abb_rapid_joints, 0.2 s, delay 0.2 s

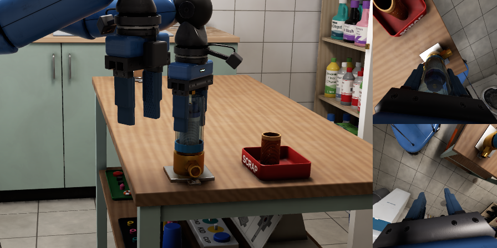R joints -8 13 103 0 -114 42, 498 -154 188, 2 0 -100, 55 84 1, 47. L joints -12 21 77 0 -98 167, 551 112 111, 0 0 -100, -42 -91 0, 56. Torso joints 829. Base. Camera 668 -1082 408, -10 96 -24, 99 11 3
T_ROB_R: MoveAbsJ [-8.4,12.6,103.0,-0.1,-114.4,41.5], vmax, fine, tool0;
T_ROB_R: g_MoveTo 46.7;
T_ROB_L: MoveAbsJ [-12.4,20.7,77.3,-0.1,-98.0,167.4], vmax, fine, tool0;
T_ROB_L: g_MoveTo 55.8;
Set_torso [829.0];
Set_base [0.0,0.0,0.0];

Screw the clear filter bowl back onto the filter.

T_ROB_R: MoveAbsJ [-8.6,12.7,102.8,-0.2,-114.4,41.6], vmax, fine, tool0;
T_ROB_L: MoveAbsJ [-12.1,20.8,76.8,0.0,-97.6,157.1], vmax, fine, tool0;
T_ROB_L: g_MoveTo 44.9;
Set_base [0.0,0.2,0.0];
